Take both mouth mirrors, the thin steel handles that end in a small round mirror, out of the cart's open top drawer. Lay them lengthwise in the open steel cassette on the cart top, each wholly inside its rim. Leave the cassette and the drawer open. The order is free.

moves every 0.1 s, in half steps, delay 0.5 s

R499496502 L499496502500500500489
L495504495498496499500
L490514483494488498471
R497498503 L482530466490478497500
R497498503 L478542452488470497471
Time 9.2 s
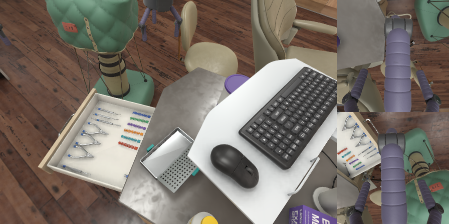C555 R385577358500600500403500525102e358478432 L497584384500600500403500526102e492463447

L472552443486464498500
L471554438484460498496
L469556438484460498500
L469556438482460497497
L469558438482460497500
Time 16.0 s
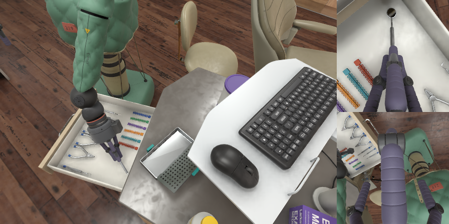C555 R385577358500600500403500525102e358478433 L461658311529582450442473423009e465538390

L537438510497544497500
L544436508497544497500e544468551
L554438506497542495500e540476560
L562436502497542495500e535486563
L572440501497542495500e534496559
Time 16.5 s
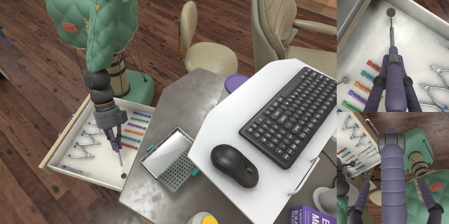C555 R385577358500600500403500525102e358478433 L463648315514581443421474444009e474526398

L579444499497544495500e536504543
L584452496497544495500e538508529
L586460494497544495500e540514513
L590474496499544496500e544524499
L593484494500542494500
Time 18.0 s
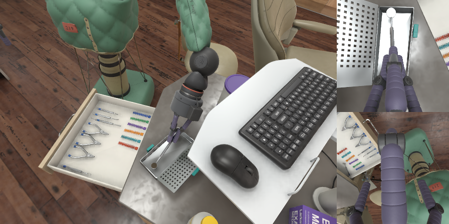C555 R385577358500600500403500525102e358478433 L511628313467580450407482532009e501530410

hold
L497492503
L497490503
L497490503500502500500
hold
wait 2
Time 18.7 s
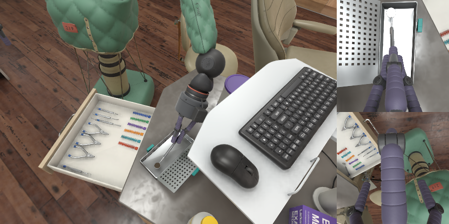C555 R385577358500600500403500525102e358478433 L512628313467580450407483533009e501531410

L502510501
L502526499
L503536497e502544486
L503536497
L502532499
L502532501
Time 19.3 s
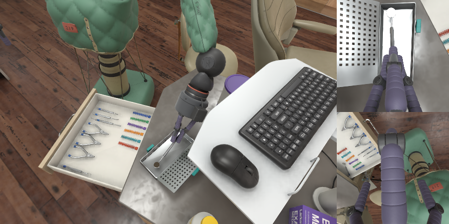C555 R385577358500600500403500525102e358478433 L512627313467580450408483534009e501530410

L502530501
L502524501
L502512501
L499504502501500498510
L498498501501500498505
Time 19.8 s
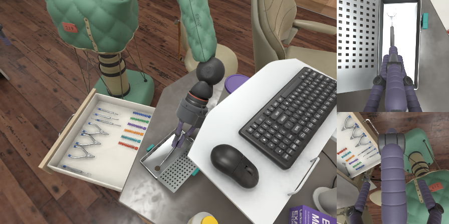C555 R385577358500600500403500525102e358478433 L513636312466580450408483534009e502538408

L498496501
hold
hold
hold
hold
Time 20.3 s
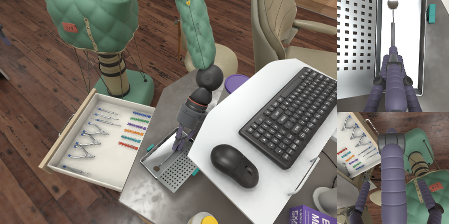C555 R385577358500600500403500525102e358478433 L513640312467580450408483534009e502541407

hold
L494474507498500499500
L491452512496498499504
L480434519494492492500
L467434530494486484506e473408538
L454454539497480474500e466402534
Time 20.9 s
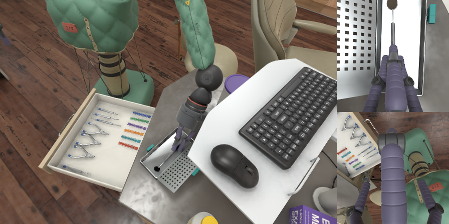C555 R385577358500600500403500525102e358478433 L513640312467580450408483534014e502540407

L449476544500476469500e462414525
L457496538503480474500e473438509
L470500525503486482500e487458494
L484500514503492490500e500472484
L490498508502494492500
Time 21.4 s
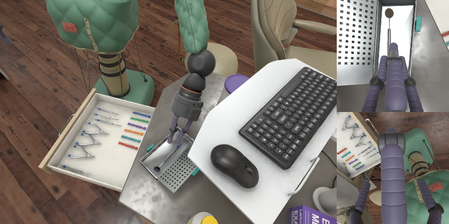C555 R385577358500600500403500525102e358478433 L507628317481581445403495526020e498525414

L491498504502494494500e520462458
L490498508502494494500e526452443
L488500513504494493500
L486498515502496494500
L488498515502494494500
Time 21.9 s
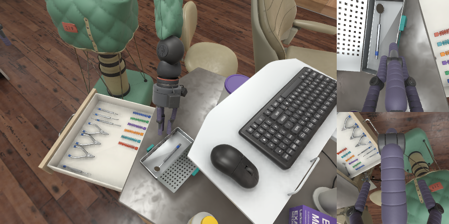C555 R385577358500600500403500525102e358478432 L501629321496584446402506516020e495514414

L489498516504494493500
L480502519508490488500
L470508527512484480500
L461512535516478473503
L456514540517474469503
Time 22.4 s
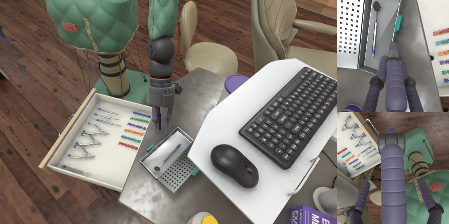C555 R385577358500600500403500525102e358478433 L499629323503585447401510512020e499505405

L455514544519474468500
L453516543521474468500
L456518540521474468500
L457522538521474468500
L461526537521474468500
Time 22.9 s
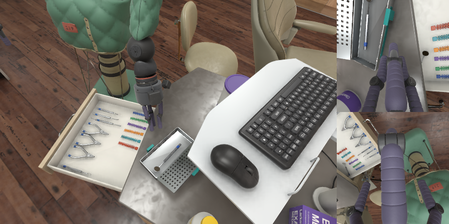C555 R385577358500600500403500525102e358478433 L492632329524587457404527500020e493502397

L463528536521474468500
L470532535521474468500
L475536532519476468500
L483542531520476466503
L492546529522476466500
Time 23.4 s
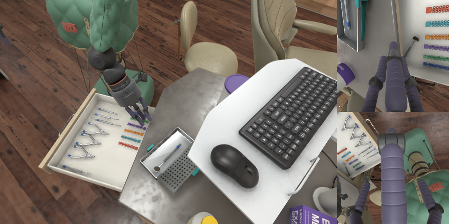C555 R385577358500600500403500525102e358478433 L483638337551583479414550488023e477509387

L503550526522478466500
L513552522519478468500
L522552518517478467500
L529552516517478467500
L529544516517480469500
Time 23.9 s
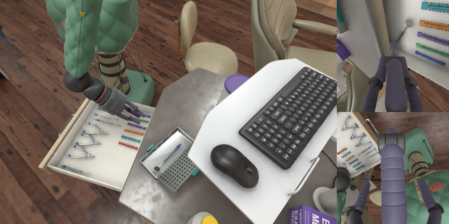C555 R385577358500600500403500525102e358478433 L479646343571571501430570483023e463527378

L525536513513484475500
L518522509509490484500
hold
L503502503
hold
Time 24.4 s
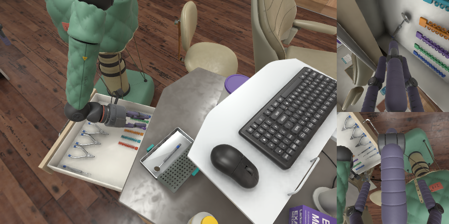C555 R385577358500600500403500525102e358477433 L483658347583550524453587485026e457555376

hold
hold
L513500497
L527506493500502500500
L538510492
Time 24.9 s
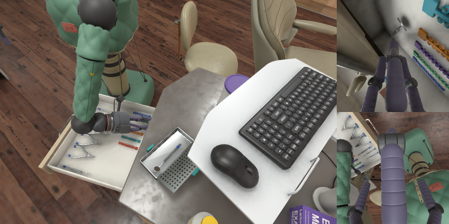C555 R385577358500600500403500525102e358477433 L486662348585543530460590486026e456565377

L538514490
L531514492498502499500
L522516496
L511510499
L504506501500500500494
L499504502
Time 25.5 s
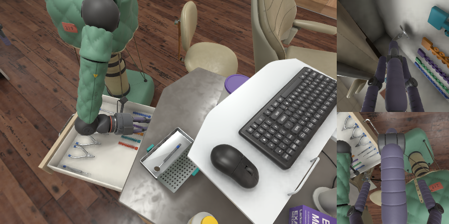C555 R385577358500600500403500525102e358478433 L490663347586543529460590487026e459567377

L498506501
hold
hold
L499502502500502500480
hold
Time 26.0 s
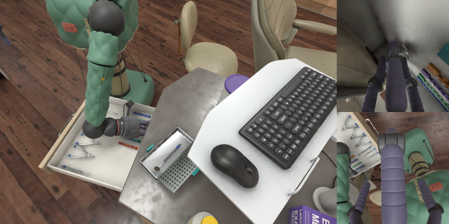C555 R385577358500600500403500525102e358477433 L494667345586543528460590487026e460571378

L499498504500500500500
hold
hold
L499496502
hold
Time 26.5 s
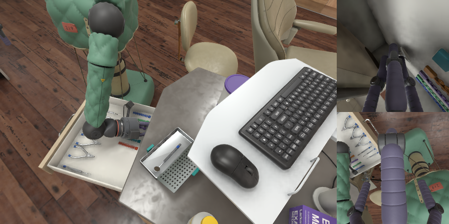C555 R385577358500600500403500525102e358478433 L494668345586542528460591487010e460572378

hold
hold
hold
hold
hold
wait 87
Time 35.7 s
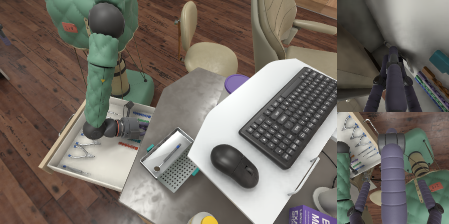C555 R385577358500600500403500525102e358478433 L494668345586542528460591487009e460572378

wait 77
Le496510507
Le494512513
Le493514517
Le492516521
Le490522522
Le490522522
Le489524526
Le488526528
Le488526528
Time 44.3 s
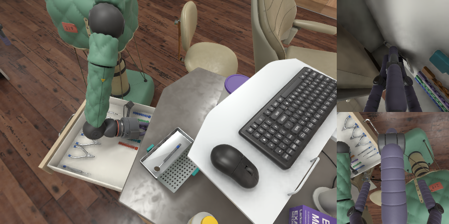C555 R385577358500600500403500525102e358478433 L494668345586542528460591487009e459574381

Le488526528
Le486532529
Le486532529
L488490505
L470480511500502500500e480500513
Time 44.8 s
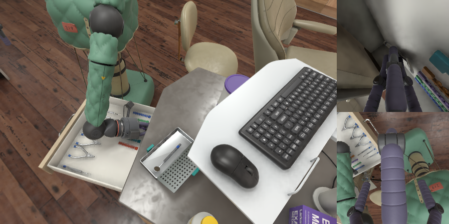C555 R385577358500600500403500525102e358478433 L494668345586542528460591487009e457578386

L449470513502510499500e473476515
L434462515504520499500e467462516
L430466514507532498500
L435472509509538498500
L445482506511542499500
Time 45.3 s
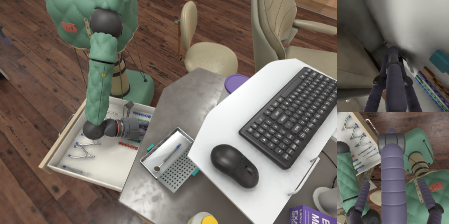C555 R385577358500600500403500525102e358478433 L492667346586542528460591487009e454581391

L450484501513542499500
L451486499513542497500
L449484497513542497500
L452482495515542498500
L456476492516542496500
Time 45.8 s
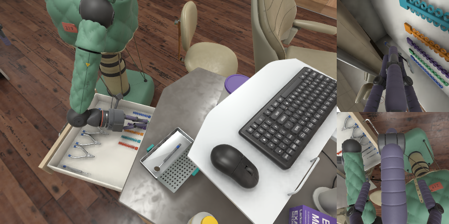C555 R385577358500600500403500525102e358478433 L478661348591541509459591502009e447571395

L463470490518542496500
L470466488518542496500
L477460485518540496500
L481456485518540496500
L486452482519540497500
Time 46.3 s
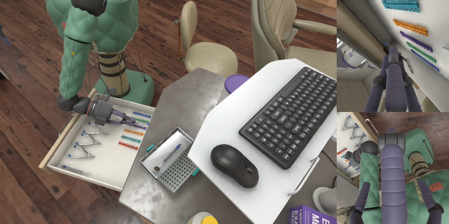C555 R385577358500600500403500525102e358478433 L468658347591540486464591522009e443563398

L493448481519540497500
L498446479519540497500
L502444478521540498500
L509442475521540499500
L515440475521538499500
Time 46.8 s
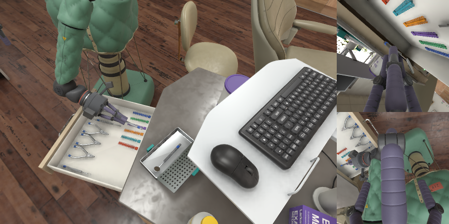C555 R385577358500600500403500525102e358478433 L462651344584541463477587544009e445551401

L524442473520538501500
L529442470522538504500
L537446469523538506500
L542446468523538506500
L546450467521540506500
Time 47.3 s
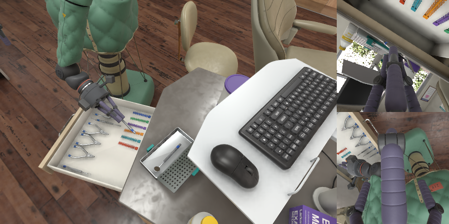C555 R385577358500600500403500525102e358478433 L463638338568548445497577564009e453534404

L548454467521540508500
L552460469520540510500
L556464468520538512500
L561470467520538512500
L565476468519538513500
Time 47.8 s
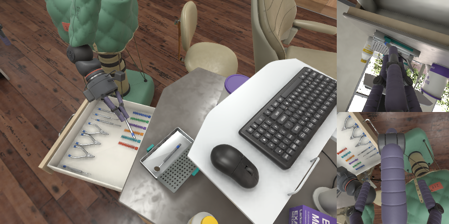C555 R385577358500600500403500525102e358478433 L470628331550559437513567573009e468516409

L564484470519540513500
L563492474517540515500
L559500474510538515500
L553508479504536518500
L543514487497532518500e515576529
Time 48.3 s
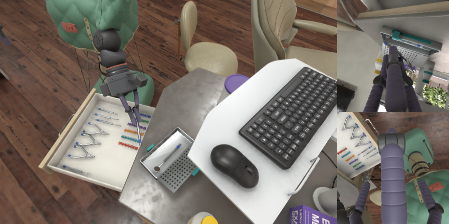C555 R385577358500600500403500525102e358478433 L484620322523574436533556576009e483506414

L530514496489528516500e499590541
L519510499481524516500e496588538
L515510500474522518500e502584530
L518510496470522519500e512580518
L518510496468522518500e521572506
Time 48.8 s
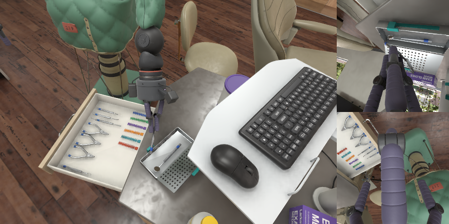C555 R385577358500600500403500525102e358478433 L496621317498580439547554570009e492511415

L515510498466522518500e531566494
L515508500466520518500e533558492
L513504499466518518500
L511502499471516515500
L508500500477512510500
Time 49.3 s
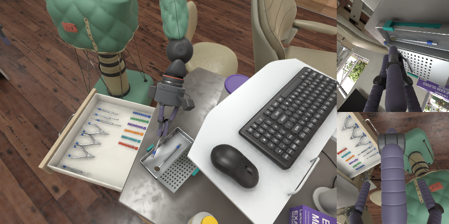C555 R385577358500600500403500525102e358478433 L501625316476568430550570551009e494528422

L506498502486508507500
hold
hold
hold
hold
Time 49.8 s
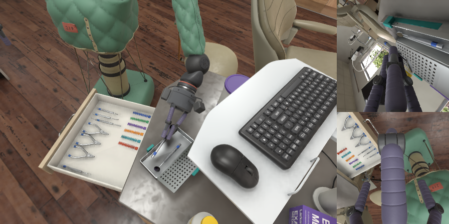C555 R385577358500600500403500525102e358478433 L504627315458545422545586525009e500541420

hold
hold
L499496504
hold
hold
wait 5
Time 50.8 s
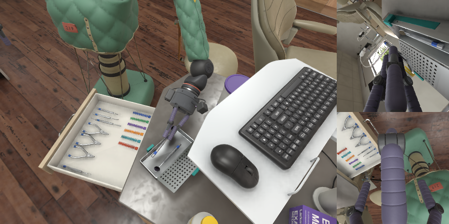C555 R385577358500600500403500525102e358478433 L505627315455541421544587520009e501542420

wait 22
L500506500505502497500
L501516498510504494500
L503524497515504490500
L503528497520506489500
L503528497520506489500
L503526497517506490500
L503520497515502492500
L502516499513500491500
L501512498513500491500
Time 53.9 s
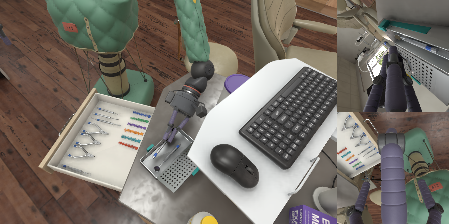C555 R385577358500600500403500525102e358478433 L506631315455549426549583526009e502542417

L500514500513500491500
L498516499513500491500
L498512499510500492500
hold
L499500502503500497510
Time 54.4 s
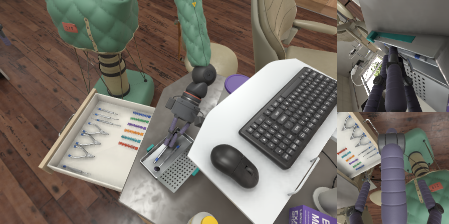C555 R385577358500600500403500525102e358478433 L507637313457561434555576535009e503542413

L499496502501500498506
hold
L499494504
hold
hold
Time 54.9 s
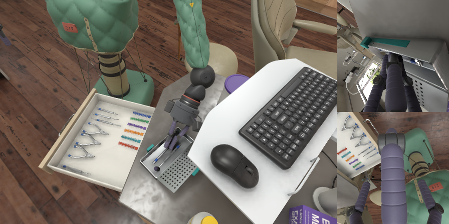C555 R385577358500600500403500525102e358478433 L506639313460566437558572539009e502541411

hold
hold
L495474505
L491452510500500500515
L485428525
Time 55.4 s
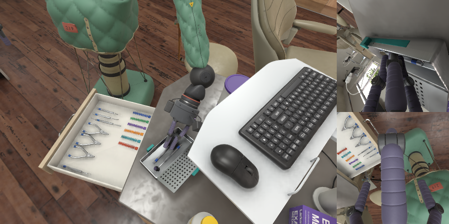C555 R385577358500600500403500525102e358478433 L506639313460567437558572539015e502541411

L479420546500500500540
L474422565500500500540e478426558
L473430578500500500540
L474444574502500501531
L479458561
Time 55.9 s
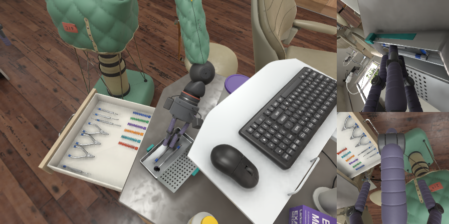C555 R385577358500600500403500525102e358478433 L505631316460567437558571539018e502535414

L488474538
hold
hold
hold
hold
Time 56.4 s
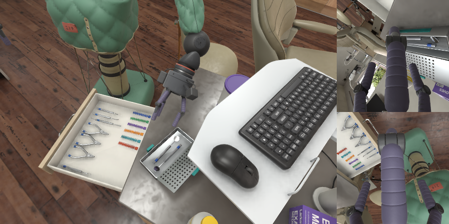C555 R385577358500600500403500525102e358478432 L500619330461567437558571540072e497519427

hold
hold
hold
hold
hold
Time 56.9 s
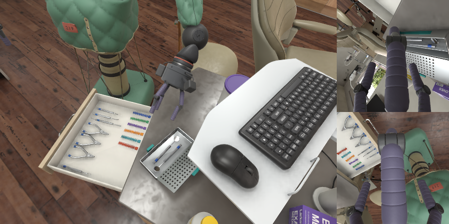C555 R385577358500600500403500525102e358478432 L500618331460567437558571540072e496518428

hold
hold
hold
hold
hold
